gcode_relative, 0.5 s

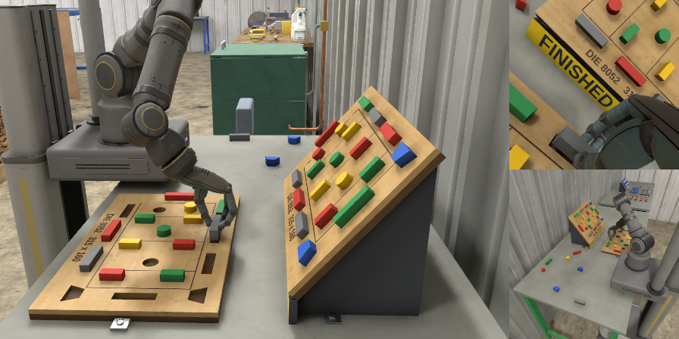R 314 -339 46, 3 5 -100, 100 -4 3, 10, tips 13 26 105, 18 48 106, 4 50 105. Base. Camera 424 -1124 433, -5 94 -34, 100 5 -1

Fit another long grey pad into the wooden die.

G91 G1 X-0.3 Y-0.3 Z-13.5 A0.0 B0.0 C0.0 S0.0
